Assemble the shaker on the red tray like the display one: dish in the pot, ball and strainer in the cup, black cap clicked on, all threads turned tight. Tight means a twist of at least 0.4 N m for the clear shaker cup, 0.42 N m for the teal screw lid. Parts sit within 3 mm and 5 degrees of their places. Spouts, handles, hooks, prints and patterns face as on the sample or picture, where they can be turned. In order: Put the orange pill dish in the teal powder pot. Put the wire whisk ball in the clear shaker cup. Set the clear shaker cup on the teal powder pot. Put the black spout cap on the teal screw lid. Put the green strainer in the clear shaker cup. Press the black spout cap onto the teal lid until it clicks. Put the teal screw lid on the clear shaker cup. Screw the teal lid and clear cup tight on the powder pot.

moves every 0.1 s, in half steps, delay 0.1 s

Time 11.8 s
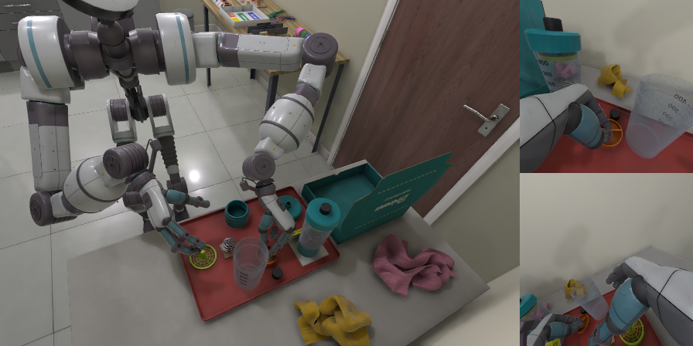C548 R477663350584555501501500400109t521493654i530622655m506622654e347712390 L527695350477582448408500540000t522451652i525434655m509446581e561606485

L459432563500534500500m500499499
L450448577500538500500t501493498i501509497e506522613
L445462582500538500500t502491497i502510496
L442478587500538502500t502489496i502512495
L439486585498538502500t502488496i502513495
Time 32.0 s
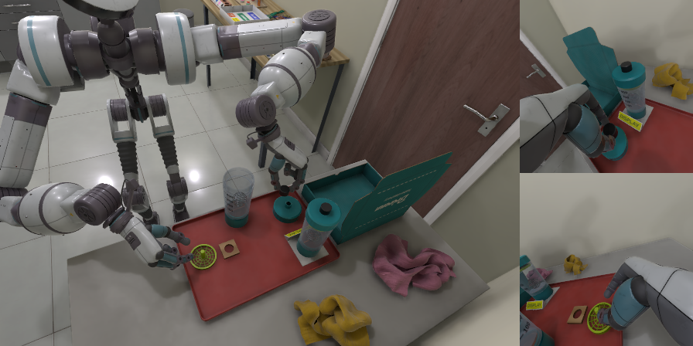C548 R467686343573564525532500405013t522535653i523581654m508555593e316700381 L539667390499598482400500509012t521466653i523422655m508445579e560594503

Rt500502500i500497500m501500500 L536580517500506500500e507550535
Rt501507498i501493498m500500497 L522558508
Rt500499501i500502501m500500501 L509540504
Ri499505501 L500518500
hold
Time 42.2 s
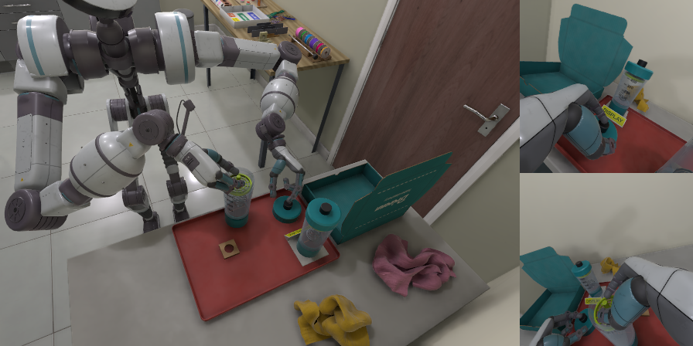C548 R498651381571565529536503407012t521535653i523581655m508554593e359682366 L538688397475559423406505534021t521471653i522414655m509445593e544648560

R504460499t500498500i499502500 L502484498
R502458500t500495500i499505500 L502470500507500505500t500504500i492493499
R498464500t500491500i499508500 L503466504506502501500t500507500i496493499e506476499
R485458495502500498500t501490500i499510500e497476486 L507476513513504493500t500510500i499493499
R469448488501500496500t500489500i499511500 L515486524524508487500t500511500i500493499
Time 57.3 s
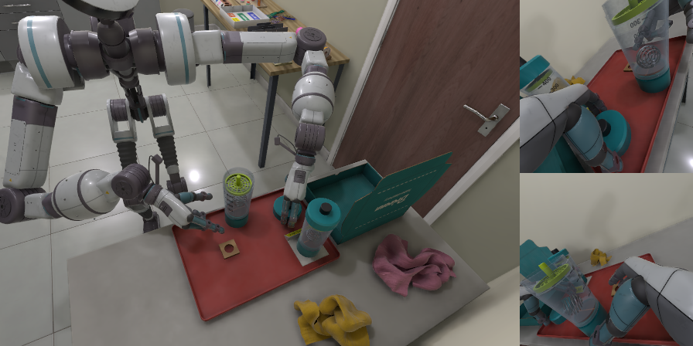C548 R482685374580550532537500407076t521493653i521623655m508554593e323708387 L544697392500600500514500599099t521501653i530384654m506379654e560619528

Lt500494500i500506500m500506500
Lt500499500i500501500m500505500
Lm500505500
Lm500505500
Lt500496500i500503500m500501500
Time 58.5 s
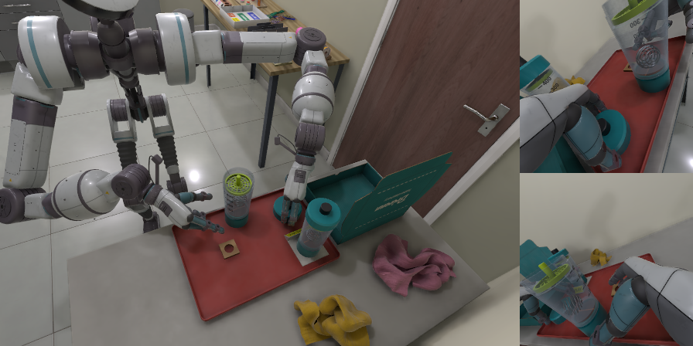C548 R482685374580550532537500407076t521493653i521623655m508554593e323708387 L544697393500600500514500599090t521497653i530387655m506387654e560619528

hold
L501500504
hold
hold
hold
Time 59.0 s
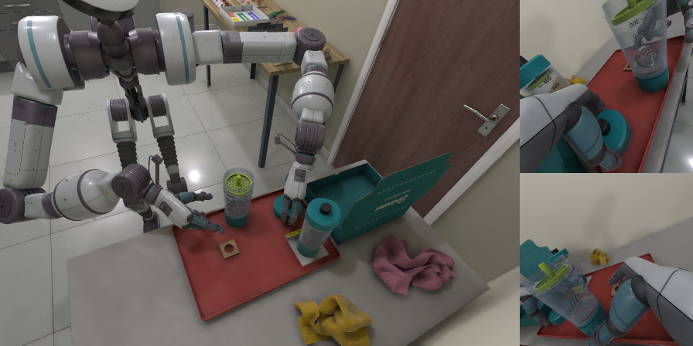C548 R482685374580550532537500407076t521493653i521623655m508554593e323708387 L544697393500600500514500599090t521497653i530387655m506387654e560619529

hold
Rt500499500i502501500m500501509
Rt500497499i505504499m499507532
Rt500495499i507505499m497538555
Rt500495499i504505499m499564549
Ri502502500m502563527
Rm498539506
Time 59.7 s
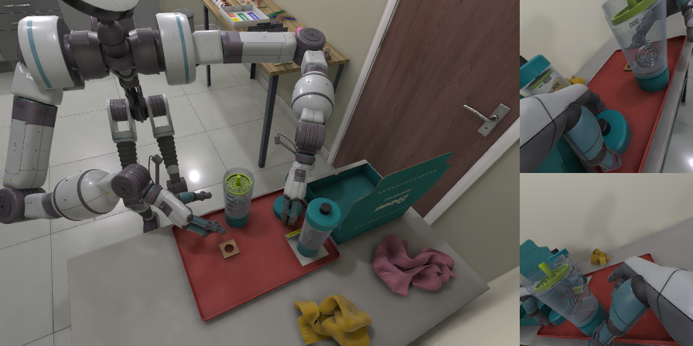C548 R482685374580550532537500407109t521487652i528630653m507602653e323708387 L544697393500600500514500599090t521497653i530387655m506387654e560619529

Rm499518499
Rm498508499
Rt500502501i500497501m499496500 L498496500t501469498i499521500m501511499
Rt500506501i500495500m500492500 L498486500t501463497i499525499m501513499
Rt500509501m500490500 L498468500t502462497
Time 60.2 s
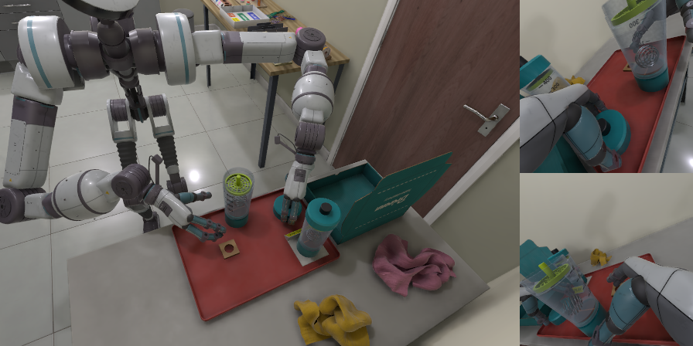C548 R482685374580550532537500407119t521487652i529626655m506626655e323708387 L544696393500600500514500599089t521497653i530387655m506387654e560619529

Rt500506501m500496500 L498442500i499526499m500513499
Ri501503498m500497500 L496418499500492500500
L489398498500476500500
R503502504t500500499i501510497 L485392499500456500500
R509506506t500501499 L483392497500440500500
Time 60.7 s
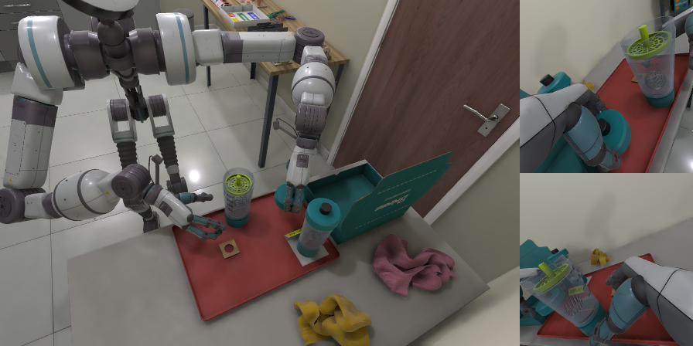C548 R482685374580550532537500407103t521495654i530618657m506619654e323708387 L543678393500600500503500600089t521496653i530387655m506388654e559619532

R522512510t500499500i500507498 L481396496500428500500
R542524516t500509502i500498501m500496500 L474394493502422500500e511456453
R556534524t500502500i500503499m500499500 L467394490502420500500e510438429
R560538527i500501499m500501500 L455398489502420500500e508420409
R555532522t500499499i500500499m499500500 L442404485502418498500e502400385
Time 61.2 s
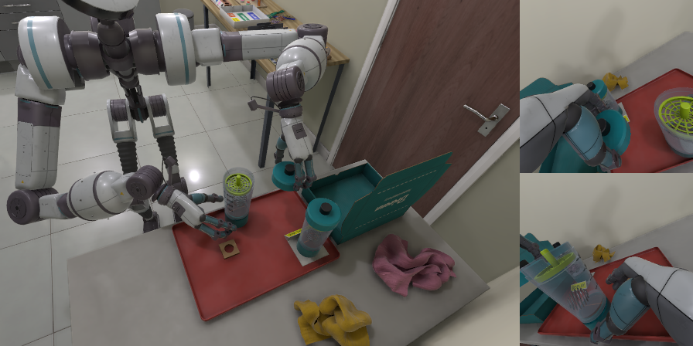C548 R491691378580550533538500407100t521500654i530623656m506617654e331712390 L537650392499600499442500581089t521496653i530387655m506388654e560611524

R540526517500500500500t500502499i500497499m500496500 L419428481504418497500
R524516509t500503500i500497500m500495500 L401454475504418497500
R511508504t500504500i500496500m500495500 L393480472504420499500
Rt500505500i500495500m500495500 L393496474504422499500
R500500500500502500500m500495500 L404508478504424499500e429392349
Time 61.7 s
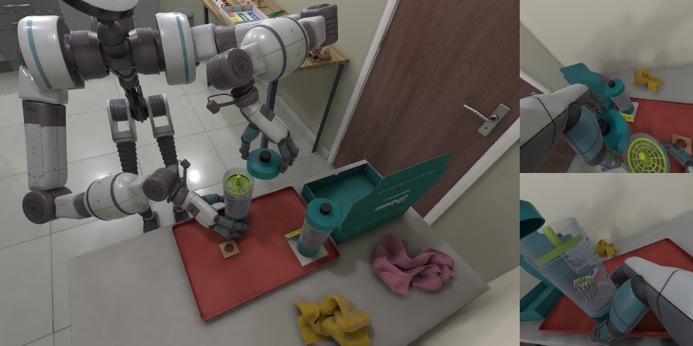C548 R499696381580550533538500407093t521502653i530618655m506612654e339715394 L515637387499600498403500523089t521496653i530387655m506388654e557585491

Rt500504500i500497500m500495500 L419516481504424499500e418390372
R498498500500502500500t500504500i500496500m500495500 L449520488504432499500e423404407
Rt500504500i500496500m500495500 L476524494504444501500e440428443
Rt500504500i500496500m500495500 L496518501502466502500e464458472
Rt500498500i500496500m500495500 L502510502e486484491
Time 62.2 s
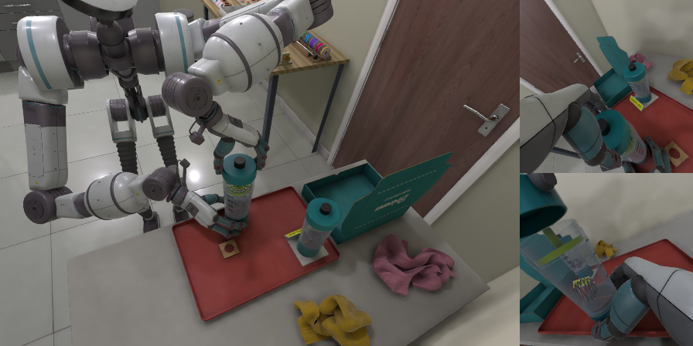C548 R499695381581550532537500407080t521508653i530612655m506604655e339716395 L501641383500600500406500466089t521496653i530387655m506388654e540561464

Ri500496500m501500500
Ri500496500m500501500
Ri500496500
Ri500496500
Ri500496500
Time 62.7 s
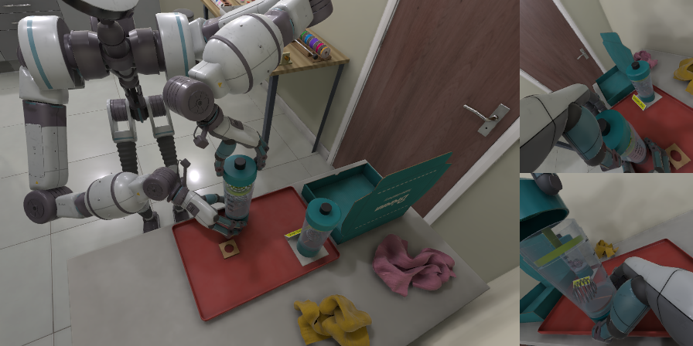C548 R499696381580550532537500407078t521506653i530606655m506604655e339716395 L501641383500600500407500464089t521496653i530387655m506388654e538559463

Ri500496500
Ri500496500
Rt500506500m500498500 L500500498
Rt501520499i500489499m500493499 L501502494
Rt502534497i500481497m500489498 L500506490
Rt502536496i500477497m500489498 L500510492
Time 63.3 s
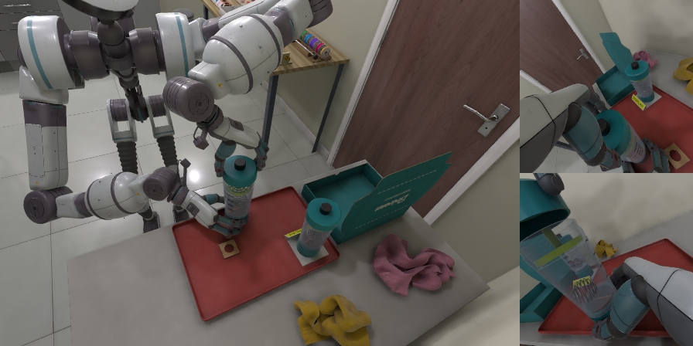C548 R499696381580550532537500407072t521509653i530602655m506602654e339716395 L501642383500600500407500464089t521496653i530387655m506388654e538559462

Rt503537495i500474496m500486498 L499512496
R500500500 L500508500
hold
Rt502538494
hold
hold
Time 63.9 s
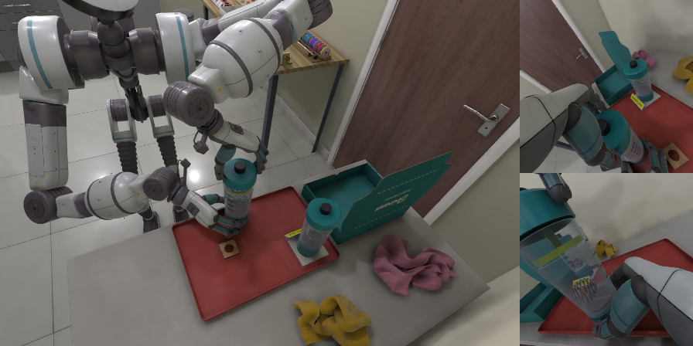C548 R499696381580550532537500407071t521509653i530601655m506601655e339716395 L501644382500600500407500464089t521496653i530387655m506388654e537560461

hold
L500502500
L500508500
L500512500
L500514500
L498514500
L498510500
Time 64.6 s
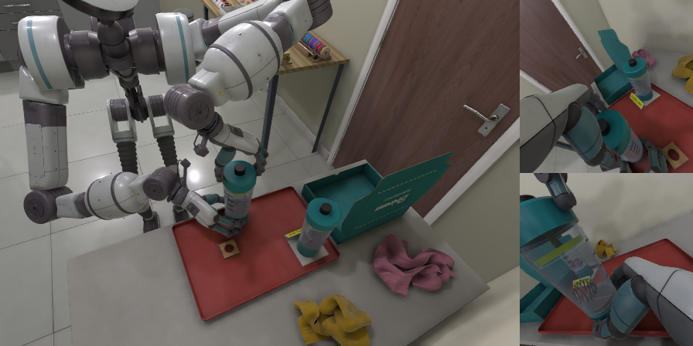C548 R499696381580550532537500407071t521509653i530601655m506601655e339716395 L501646382500600500407500464089t521496653i530387655m506388654e538560460

hold
hold
L500502500500526500500t503465497i499524499m501512499
L500502500500556500500t503468498i499522500m501511499e524512538
L498504502500584502500t503471499i499520500m501510499
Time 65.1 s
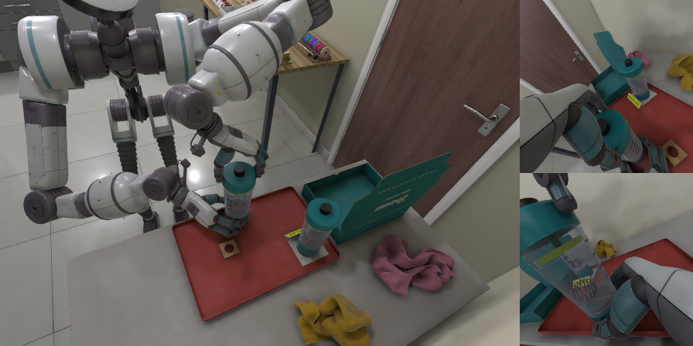C548 R499696381580550532537500407071t521509653i530601655m506601655e339716395 L501647382500600500405500469089t521496653i530387655m506387654e538560461

L499504504498602502500t502473499i499519500
L499504504498610500500t501474499m501509499e558554609
L497502505498610500500t501475499i499518500
L499502504498606502500t500476500m501508500
L499502504499604504500
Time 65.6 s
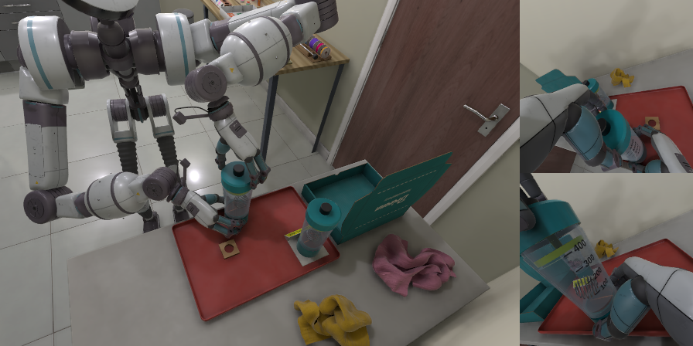C548 R499696381580550532537500407071t521509653i530601655m506601655e339716395 L500647382501600501419501559089t522497653i530387654m506387654e549570482

L501502504499598504500e535574607
L501502504498592502500t500477500i499517501e519544594
L499502504498586502500
L499502504501582504500
L503502504501578504500i499517500
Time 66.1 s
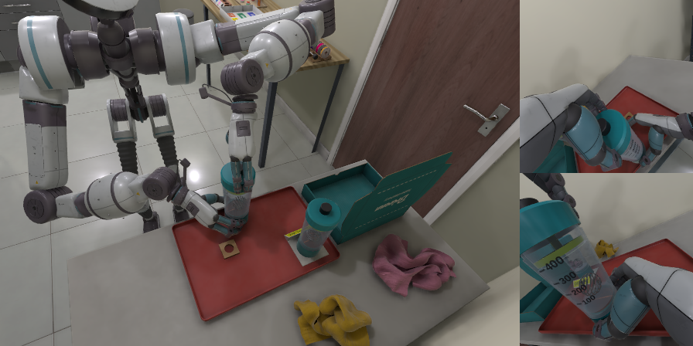C548 R499695381581550532537500407071t521509653i530600655m506601655e339716395 L500647383502600499487501599089t522496653i530386655m506387654e557584506

L505502503501576504500
L502502502502574502500
L502502502502574502500
L502502500502574502500
L502502502502578502500
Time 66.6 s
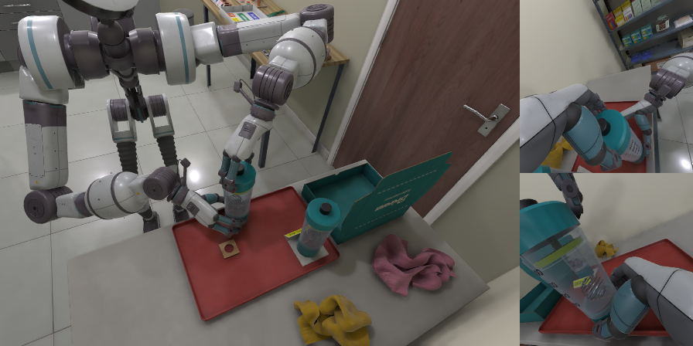C548 R499695381581550532537499407071t521509653i530600655m506601655e339716395 L501647384501600499551500586089t522497653i530387655m506387654e559591510

Rt504538494i499476496 L502502502502580502500
L504502499502586500500e499494433
L504502497502594500500
L504502497502602500500
L504502497502608500500
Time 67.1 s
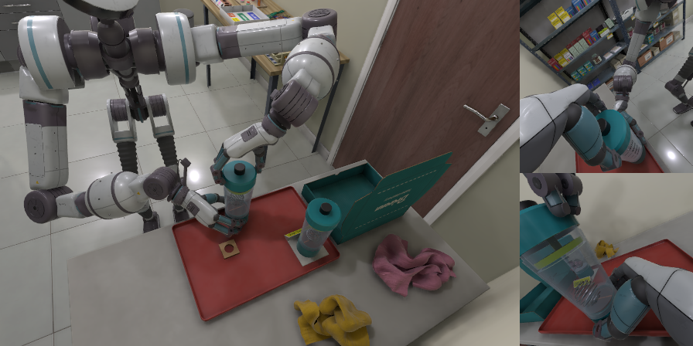C548 R499695381581550531537499407071t521509653i530600655m506600655e339716395 L502647384500600499596501527089t521497653i530387655m506387655e559590496

L502502498502612498500
L501502496502614498500
L501502496504614497500e465486387
L501502496504614497500
L502502498502606498500
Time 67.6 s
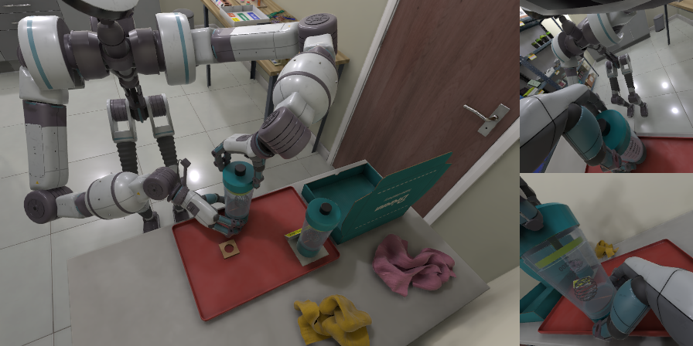C548 R499696381581550531537499407071t522509653i530600655m506600655e340716395 L502648383499600499575500434089t521497653i530387655m506388655e553586469

L502502498501590496500
L502502500501566496500
L502500500501534496500
hold
hold
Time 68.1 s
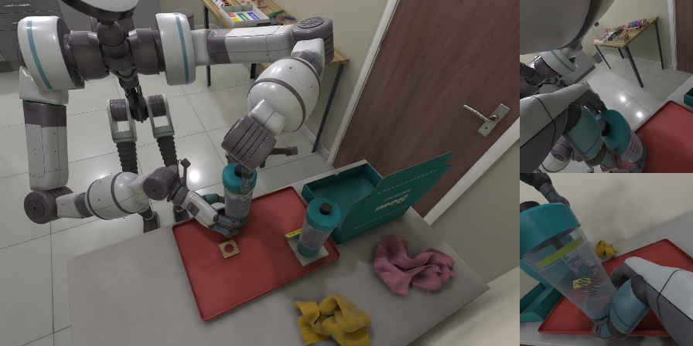C548 R499696381581550531537499407071t522509653i530600655m506600655e340716395 L502648383500600500527500404089t521497653i530387655m506388655e547584456

hold
L500502500500504500500t500486501i500510501m500505500
L500502500500508500500t500498500i500502500m500501500
L500502500500508500500t500501500i500499500m500499500
L500502500500508500500
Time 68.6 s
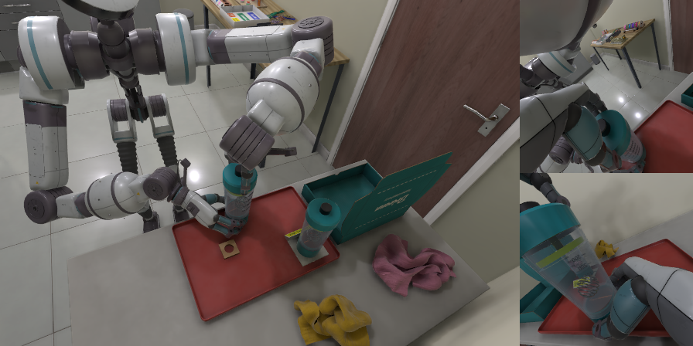C548 R499696381581550531537500407071t522509653i530600655m506600655e340716395 L502648383500600500524500403092t521499653i530387655m506387655e547583455

L502502500500508500500i500499500m500499500
Lt500500501i500499500m500498500
L500500500502480500500t500503500i500496500m500495500
L500500502502450500500t501507500i500492500m500491500
L502500502500420500500t501507500m500493500e523512542
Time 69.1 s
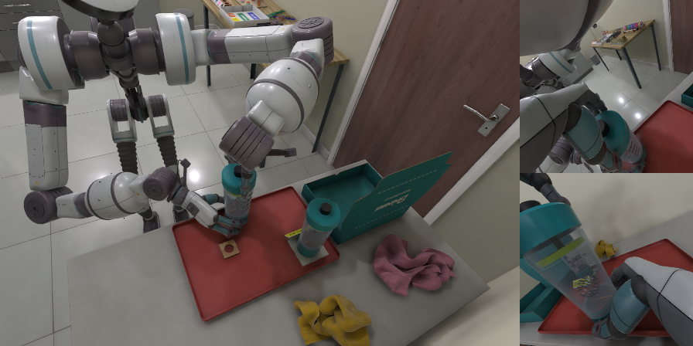C548 R499696381581550532537500407071t522509653i529600655m506600655e339716395 L502648383500600500529500404098t521502654i530383655m506383655e546583455

L505498503498400500500t500504500
L503498504500390500500
L503498505500390502500t500499500
L501498504498390502500
L501498504498390502500
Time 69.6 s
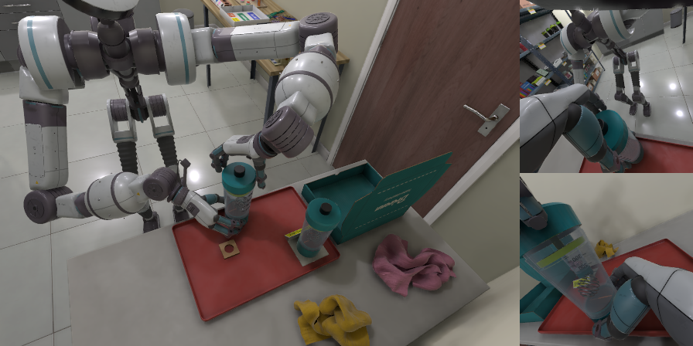C548 R499696381580550532537500407071t522509653i529600655m506600655e339716395 L503648383501600501592499461109t521507654i530377654m506377655e553586471

L499498504498388500500e528528619
L499498504498390500500
L496498503496398503500
L496498503496406503500
L496498503496414501500
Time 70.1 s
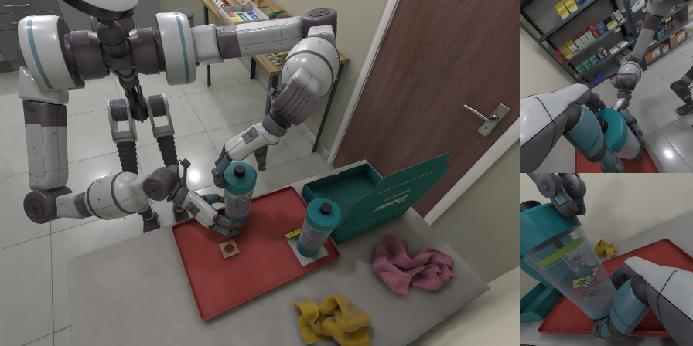C548 R499696381580550532537500407071t522509653i529600655m506600655e339716395 L502648384501600501586499552109t521507654i530378654m506377655e559590498

L496498501496420501500
L498500500496424501500
L498500500498426500500e498500531
L498500500498426498500
L498500498500426498500
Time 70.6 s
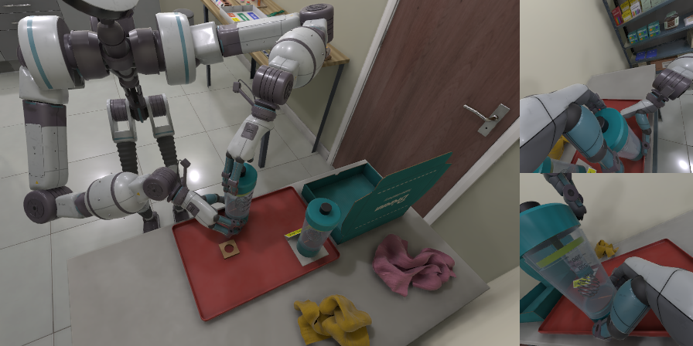C548 R499696381580550532537500407071t522509653i529600655m506600655e339716395 L502648384500600501533499594109t521507654i530377654m506377655e559591511

Rt502538495m501488497 L496498499498426498500
L496500499500424498500e491460473
L498500498500422498500e493470456
L500500498500416498500
L499500496500412498500e476434419
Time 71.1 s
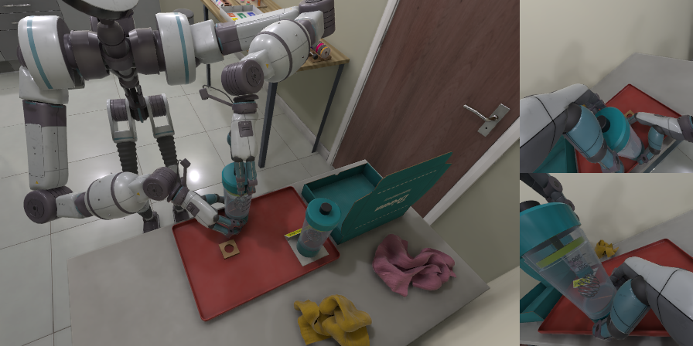C548 R499696381580550532537500407071t522509653i530600655m506600654e339716395 L501648384499600500467499594109t521507654i530377654m506377655e557584507

L497498496500410498500
L495500497502410498500
L497500496502408498500e448422390
L497500496502406498500i500502500m500501500
L499500496504400497500t500496500i500506500m500505500
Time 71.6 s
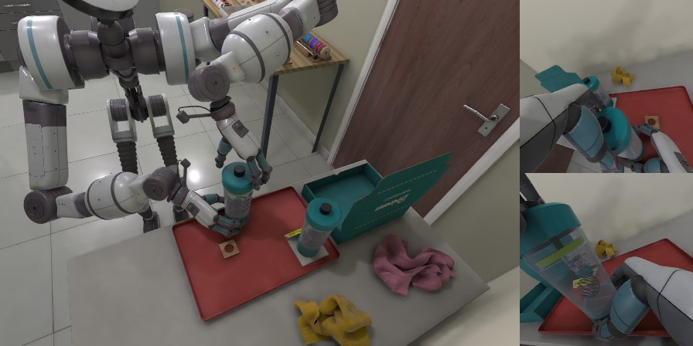C548 R499696381580550532537500407071t521509653i530600655m506600654e339716395 L501648384498600499413499550109t521507654i530377654m506377655e548566485

L501500496504396497500e439454390
L499500496504406497500t500496500i500505500m500505500
L500500498504426497500t500497500i500505500m500505500
L500498500504458497500t500497500i500506500m500505500
L500500500502488500500t500497500i500500501m500505500
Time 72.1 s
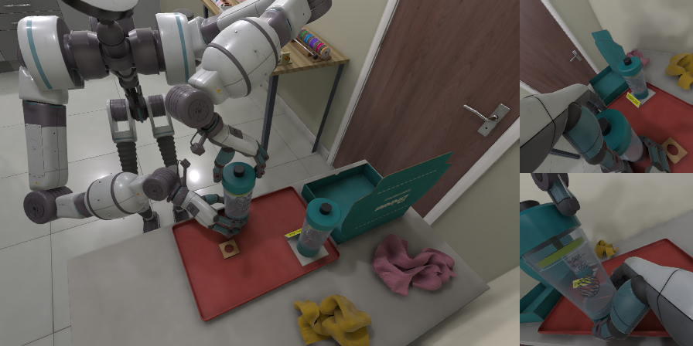C548 R499696381581550532537500407071t521509653i530600655m506600654e339716395 L501648383500600499406500467096t521501654i530386654m506385655e536556463

L500500500502504500500t500502500i500499500m500505500
L500500502500508500500m500505500
L500500500500510500500t500497500i500502500m500501500
L500500500500512500500t500487501i500507501m500502500
L500500500500530500500t500479501i500512501m500505500e516510521
